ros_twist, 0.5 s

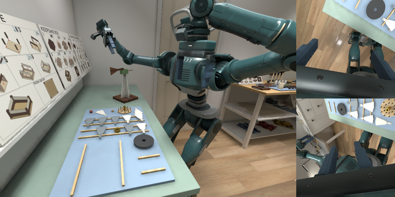R 441 -260 1200, -12 71 -70, -7 -71 -70, 36. L 331 302 1117, 0 -1 -100, 0 -100 1, 110. Base. Camera 682 632 1209, -46 -82 -34, -88 48 4

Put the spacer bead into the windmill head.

right_twist: {linear: {x: 0.000, y: 0.000, z: 0.000}, angular: {x: 0.00, y: 0.00, z: 0.00}}
right_gripper: {position: 0.036}
left_twist: {linear: {x: 0.000, y: 0.000, z: 0.000}, angular: {x: 0.00, y: 0.00, z: 0.00}}
left_gripper: {position: 0.110}
cmd_vel: {linear: {x: 0.029, y: 0.104}, angular: {z: 0.000}}
